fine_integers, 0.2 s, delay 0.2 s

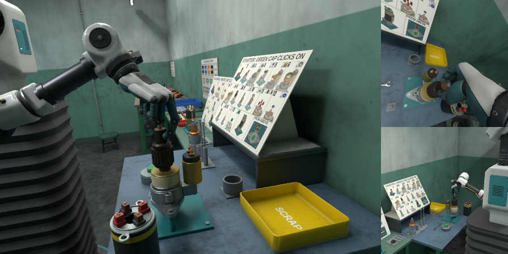R 484 -440 220, 0 1 -100, 87 -49 -1, 19, tips 15 30 124, 23 64 125, 6 65 125, -11 43 56, -22 41 51. Base. Camera 460 -960 361, 17 95 -25, 98 -20 -7
48423,-43971,21996,-27096,-15759,-25,1923,1520,3028,12421,2327,6418,12504,571,6484,12509,-1052,4262,5625,-2201,4141,5135,0,0,0

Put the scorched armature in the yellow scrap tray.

48532,-43907,26516,-27169,-15801,-43,441,1851,6181,11113,2109,4916,11979,545,4884,11801,-1073,4283,5577,-2166,4139,5144,1,7,0
